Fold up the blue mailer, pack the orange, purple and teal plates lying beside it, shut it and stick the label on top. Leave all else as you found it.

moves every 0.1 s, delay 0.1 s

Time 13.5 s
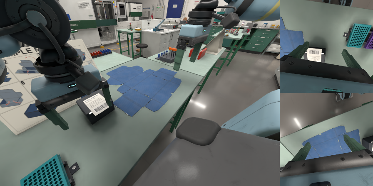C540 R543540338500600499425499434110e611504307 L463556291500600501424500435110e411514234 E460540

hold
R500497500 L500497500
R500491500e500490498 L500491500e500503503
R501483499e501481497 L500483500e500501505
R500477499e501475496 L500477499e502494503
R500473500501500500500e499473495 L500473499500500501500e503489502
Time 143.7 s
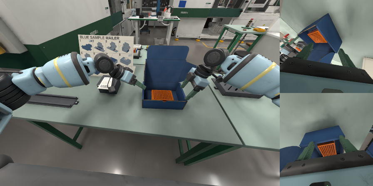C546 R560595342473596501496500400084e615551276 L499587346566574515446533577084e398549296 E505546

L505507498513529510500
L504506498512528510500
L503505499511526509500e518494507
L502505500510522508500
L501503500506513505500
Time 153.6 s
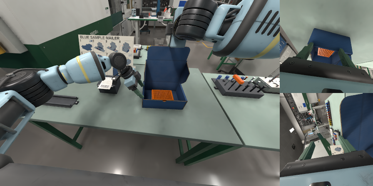C546 R533529369505530595498595470079e598519283 L503595345553585497504501600084e411551302 E505546

R500509483510500499500e509507497
R500517485502500500500e506505498
R500527489489500501500
R501539496475500501500
R501546502467500502500
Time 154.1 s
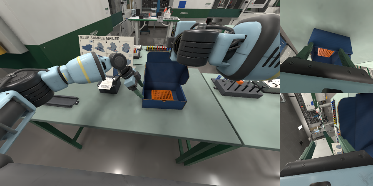C546 R533533359505525597498597475077e604521281 L503596346553585497504501600084e411551302 E505546

R502541505466500502500
R502531504466500502500
R502527504465500502500
R502526505465500502500
R502526505466500502500
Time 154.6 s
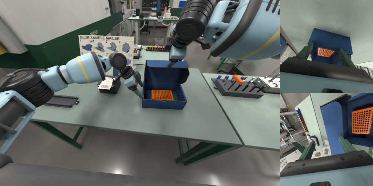C546 R533551359503578562496563422080e598521284 L503596345553585497504501600084e411551302 E505546

R501520503475500502500
R501511503488500501500e488499504
Re497498500
hold
hold
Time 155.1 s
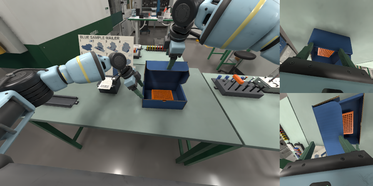C546 R533556359501593537495537407080e588521288 L503595345553585497504501600084e411551302 E505546

R501503503
R501506503495500500500
R499512504485500500500
R498516504478500501494
R496519493482500502500
R496522478491500501478
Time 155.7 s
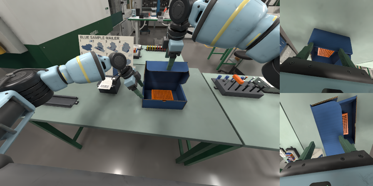C546 R533559359501598518495518402076e579523291 L503596345553585497504501600084e411551302 E505546

R498520475500500500500
R499516480506500500488e529503493
R499516484509500500500e528501491
R499519486510500500500
R500524488510500499500
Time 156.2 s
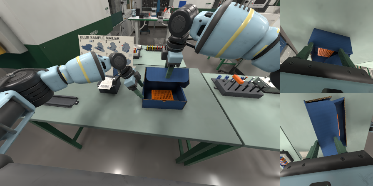C546 R531567347501598519495519402049e590526289 L503596345553585497504501600084e411551302 E505546

R500526489511500499500
R500526491512500500500
R500525493513500500500
R500519497509500500500
hold
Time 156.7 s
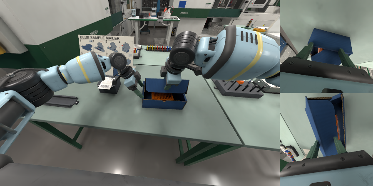C546 R531579340502591541496541409049e600531285 L503596345553585497504501600084e411551302 E505546

hold
R500504504500500500500
hold
hold
R501511500501500500497
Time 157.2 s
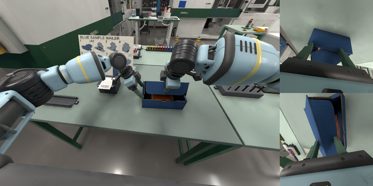C546 R531580340502590544496544410048e601532285 L503596345553585497504501600084e411551302 E505546

R502518496501500500495
R502521494498500500500
R502520494494500501509
R501516490489500501500e499503501
R501512487486501501500
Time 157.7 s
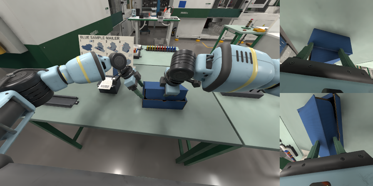C546 R531587336501591541496541409045e602535285 L503596345553585497504501600084e411551302 E505546

R500511490487500501500
R500512495490500501500
R500513499493500500500
R501514500495500500500
R501514501497500500500
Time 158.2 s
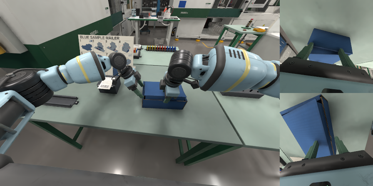C546 R531592331501597523495523403054e601537286 L503595345553585497504501600084e411551302 E505546

R501513502
R501511502
R501510503
R501508503
hold
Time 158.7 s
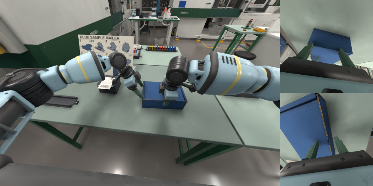C546 R531597330501598521496521402053e600540286 L503595345553585497504501600084e411551302 E505546

R501505502
hold
R501503502 L501519501
R500493501501500500500 L501510501
R502481502503500500500 L499499500502499503500
R509469508505500500500e507481494 L491483500509499503500e486482496
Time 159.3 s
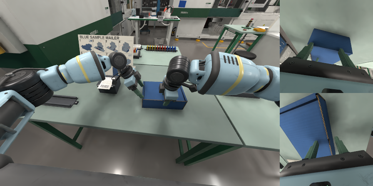C546 R531595330501597523496523403054e600539285 L503595344551586497504501600084e411550301 E505546

R518466515506500500460 L482468499518499502460
R529475524507500499460 L468470496525498502460
R537489533506501499460 L458483494529498502460
R540494537506501500466 L453489495531498502464
R537496535506500500500 L452494494532498502500
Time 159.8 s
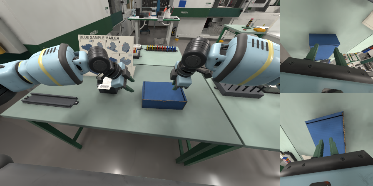C546 R545583343502594534495534406012e607534281 L487584343547581534501460592044e393542293 E505546

R529497526506500499500 L454495493533498502500
R520498517505500499500e506498495 L456496492532499502500
R510499510503500499500 L458499495530499501500e465526456
L460503499528498501500e469532455
R500502500501500500500 L462506502525498502500e476527458
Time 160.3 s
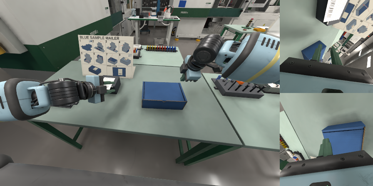C546 R556581354502591541495541409000e611534278 L462582339544549576500416554030e368550271 E505546

L467508504523498502500
L471511505521499502500
R500501500 L475512505516500502500e492514476
L480512505510500501500e496512483
L488509503505499500500
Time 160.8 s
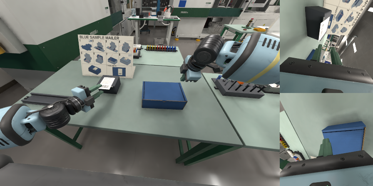C546 R556581353502591542495542409000e612534277 L446586341541519589502402520030e359560252 E505546

L495504502
L499501501
hold
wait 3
R499499499 L499500500
R499499498
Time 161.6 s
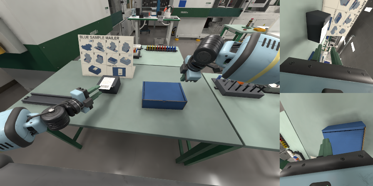C546 R556581353502591542495542409000e612534277 L444588342541517590502402517030e359562250 E505546

R499499498
L500500500
hold
hold
L500508505
L500515510500501500500
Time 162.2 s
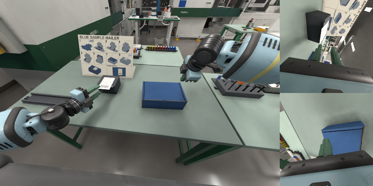C546 R556581353502591542495542409000e612534277 L444588342541517590502402517030e359561250 E505546

L501517516
L501514520
L501510520
L502505518
L501501511
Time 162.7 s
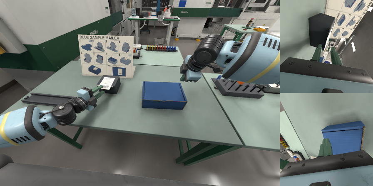C546 R556581353502591542495542409000e612534277 L444595351541517590502402517030e362567254 E505546

hold
hold
L500500499500500500470
hold
hold
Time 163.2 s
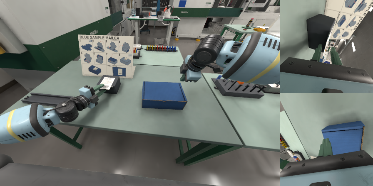C546 R556581353502591542495542409000e612534277 L444595353541517590502402517023e363568256 E505546

hold
hold
hold
hold
hold
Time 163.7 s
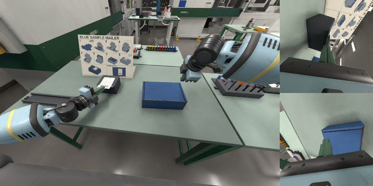C546 R556581353502591542495542409000e612534277 L444595353541516590502401517000e363568256 E505546

L500491499
L500480498
L503466495
L510461493
L528467492
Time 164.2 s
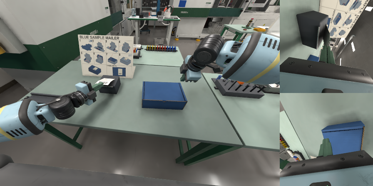C546 R556581353502591542495542409000e612534277 L445585352541517590502402517000e362564256 E505546

L546479491e519505531
L557490490500499500500e529514540
L560497489e538521543
L561500488501499500500e545524542
L561500489501499500500e552522540
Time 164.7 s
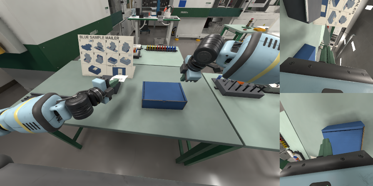C546 R556581353502591542495542409000e612534277 L472577346540517590502402518000e373567272 E505546

L560500490500498500500
L560501489
L560501489500499500500e562516526
L560500489500499500500e564511521
L560502491500499500500e564509515
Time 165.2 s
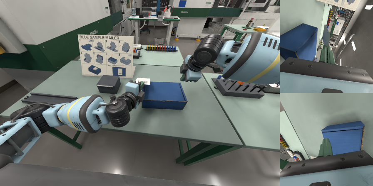C546 R556581353502591542495542409000e612534277 L506577340538517591502402517000e404578291 E505546

L558504493500499500500e562508509
L551506495500499500500e553506504
L541507498e543504501
L530507500e531503499
L521505500500500500500e521502498
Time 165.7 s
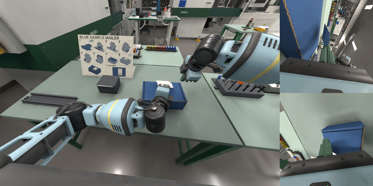C546 R556581353502591542495542409000e612534277 L533579338536517592501402517000e435582296 E505546

L511502500e511500499
hold
hold
hold
R494501503 L500505501
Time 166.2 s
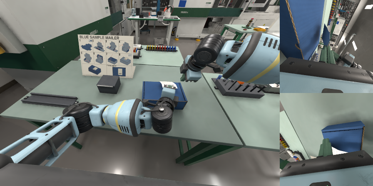C546 R556581353502591542495542409000e612534277 L537580338536517592501401517000e441582295 E505546

R486502507 L500509501
R477504511 L499511502
R472506512 L499511502
R471511511 L500512499
R474516510e478505513 L500512497
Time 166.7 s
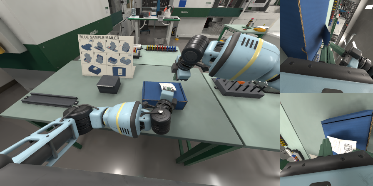C546 R546583357502591542495542409000e604535283 L537585339536516592501401517000e440584294 E505546

R481518507e484506509 L500512496
R488518503e489506506 L500511497
R494519501 L500506498
R499519500
R500514500
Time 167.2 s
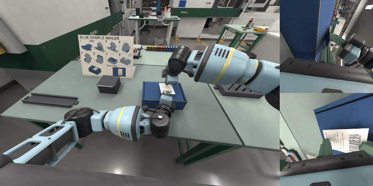C546 R538593360502591542495542409000e596539287 L537591337536516592501401517000e440587293 E505546

L500500500
hold
hold
L500497500500500500516
L500494500
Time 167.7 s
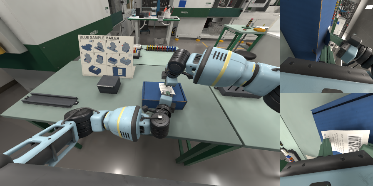C546 R538595360502591542495542410000e596540288 L537591338536517592501402517000e440587293 E505546

L500494500
L500497498
L499498484
R500502500 L496496471499500500500e501505498
R500497500 L481491476493498499500e491501501
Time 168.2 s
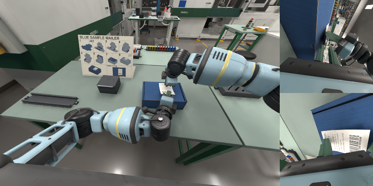C546 R538594360502591542495542410000e596540288 L537588332536517592501402517016e440587293 E505546

R500491499 L464487490487496499500e478497503
R499491490 L452485497482495499500e470495502
R499498481 L447486498480494499524e467495501
R500507485 L445488499479494499500e465494500
R500512495 L444489502478494499500e465493499
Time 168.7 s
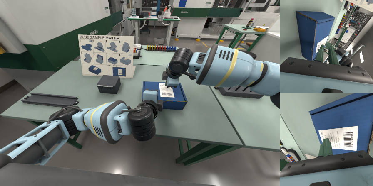C546 R538592355502591542495542410000e599539286 L515581327530542586497411545023e429586293 E505546

R500503500 L444491504478494499500e466493498
R500491499 L448493505479494499500e469493497
R499491489 L459494504481495499500e477492498
R499497481 L472496502484495499500e484489500
R500508486 L486498500491497499500e491491502
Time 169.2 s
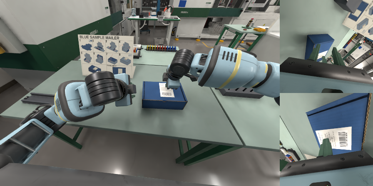C546 R538592351502591542495542409000e600538285 L489577328524571567489434574040e412582292 E505546

R500513495 L495499500497499500500e496496501
R500504500 L499501501
R499490499
R499491490
R499498481
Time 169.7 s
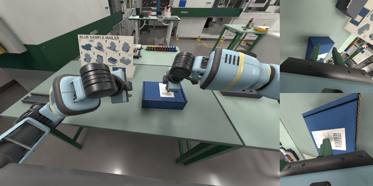C546 R537592348502591542495542409000e602539284 L486577328523574563488438577040e409580292 E505546

R499507486
R500512495
R500503500
R500491499
R499491490e504492497
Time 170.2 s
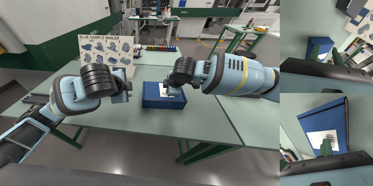C546 R537594343502591542495542409000e604539283 L486577328523574563488438577040e409580292 E505546

R499498481e506495496
R499507485e505501497
R499513495
R500510500
hold
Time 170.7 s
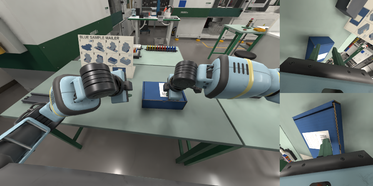C546 R537595337502591542495542410000e606539282 L486577328523574563488438577040e409580292 E505546

R500504500
hold
R500502500
R501489500
R504474499499500500540
R519462494
R536461488
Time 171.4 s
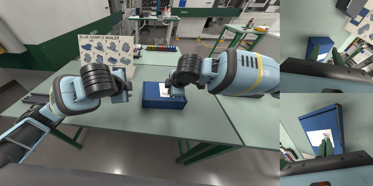C546 R539588337502591542495542409010e606536281 L486577328523574563488438577040e410580292 E505546

R549469484e538487466
R557479482e541493459
R559484481e540501455
R556485482e535503454
R545489485e524501462
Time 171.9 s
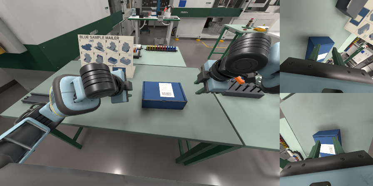C546 R567574328502591542495542409040e626532262 L486577328523574563488438577040e409580292 E505546

R531492490
R516496495
R505498499
hold
hold
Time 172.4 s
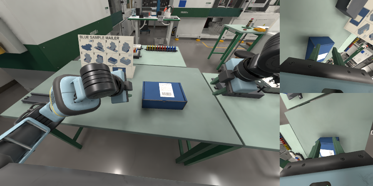C546 R579571324502591542495542409040e634532250 L486577328523574563488438577040e409580292 E505546

hold
hold
hold
hold
hold
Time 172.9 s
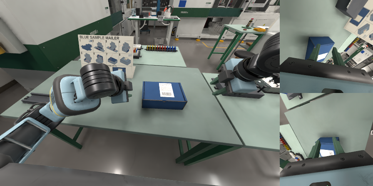C546 R579571324502591542495542409040e634532250 L486577328523574563488438577040e409580292 E505546

hold
hold
hold
hold
hold
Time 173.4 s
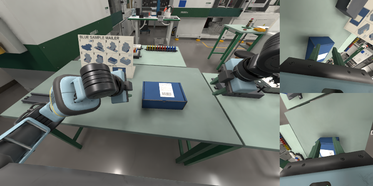C546 R579571324502591542495542409040e634532250 L486577328523574563488438577040e409580292 E505546

done
